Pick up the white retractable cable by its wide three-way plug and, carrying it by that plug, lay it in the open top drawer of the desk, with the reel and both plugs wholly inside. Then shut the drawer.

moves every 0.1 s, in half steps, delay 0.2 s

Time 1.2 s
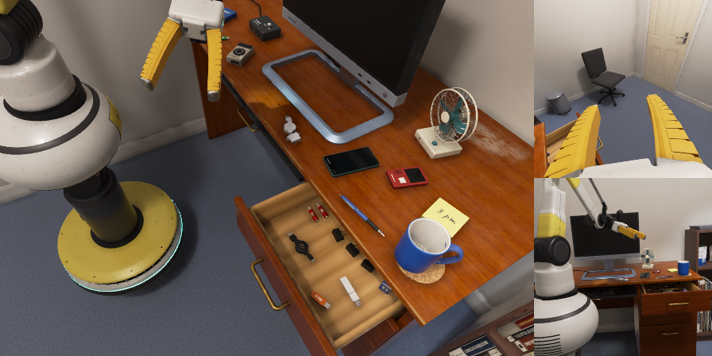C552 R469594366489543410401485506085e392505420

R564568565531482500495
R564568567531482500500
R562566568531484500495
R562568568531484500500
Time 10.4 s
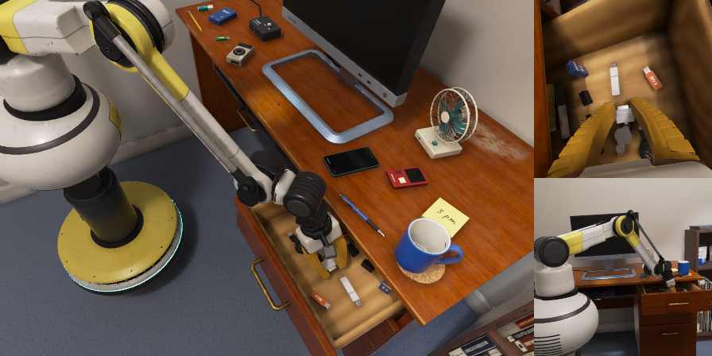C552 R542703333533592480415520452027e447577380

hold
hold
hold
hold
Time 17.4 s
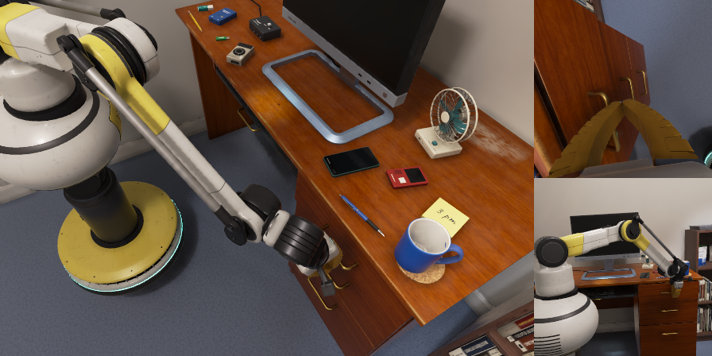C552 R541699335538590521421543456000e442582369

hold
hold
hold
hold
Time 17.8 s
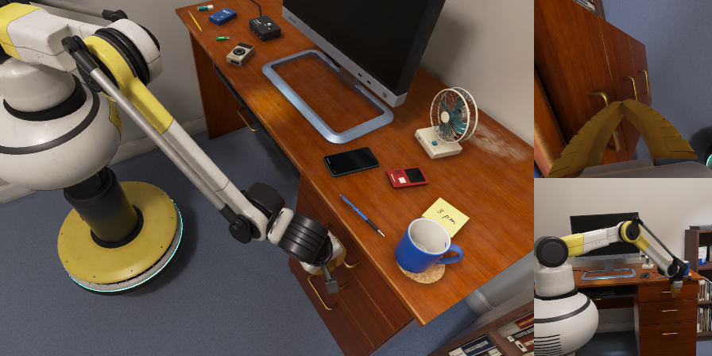C552 R542699336538590522421543456000e442582369

R495498495
R483494490499500498510
R461488480500500500506
R444478470500500500527
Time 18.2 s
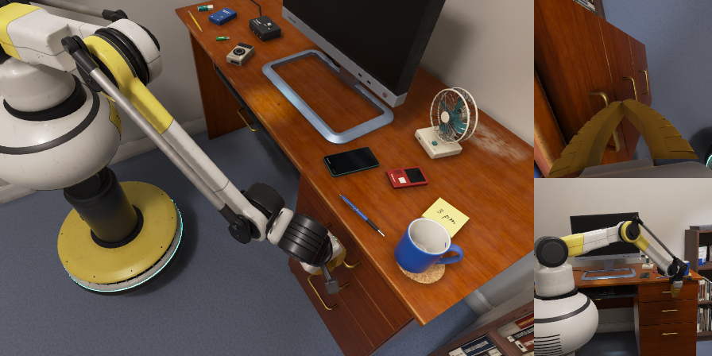C552 R541699335538590521421544456000e442581368

R436456464
R434434464500500500540
R434422462501500502540
R439422465501500502540
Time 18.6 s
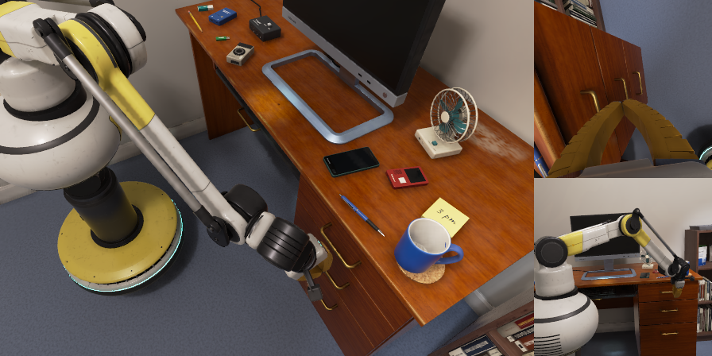C552 R532694330539590521422544456006e438573365

R446428469501500502528
R454440475500500500517
R469458484
R480474489
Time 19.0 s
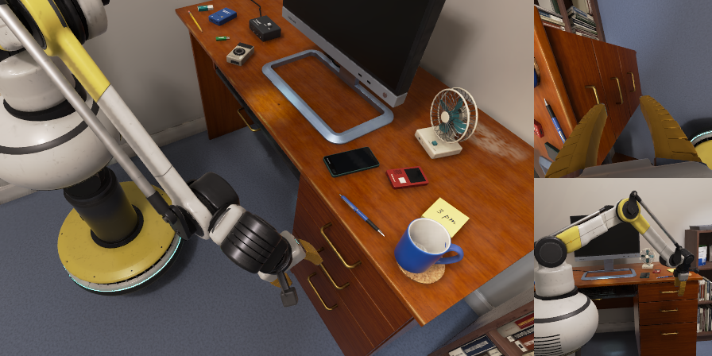C552 R519678323538590521421544456069e429556363

R493488496
hold
hold
hold
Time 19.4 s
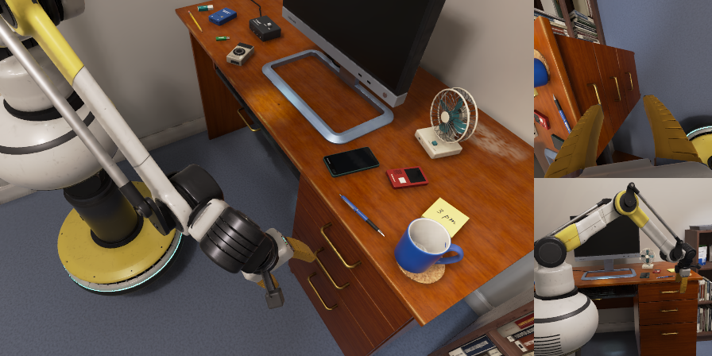C552 R514671320539590521422544456075e426551363

hold
R500500500
hold
hold
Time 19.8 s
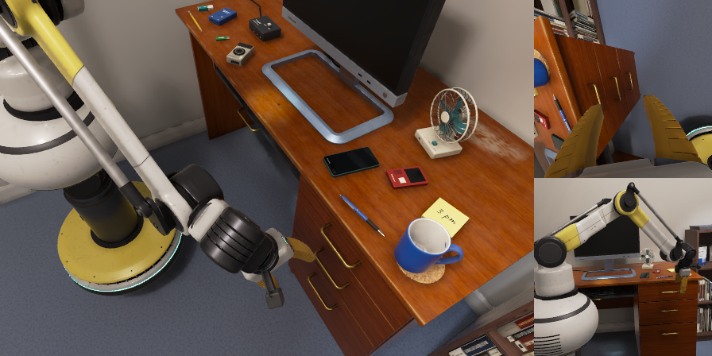C552 R514671320538590521421544456075e426551363

hold
hold
hold
hold
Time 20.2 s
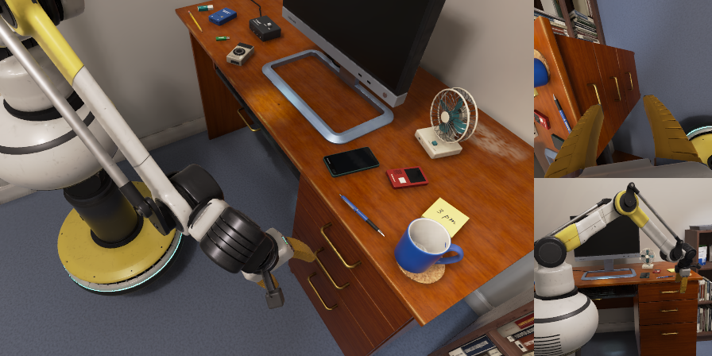C552 R514671320538590521421544456075e426551363

done
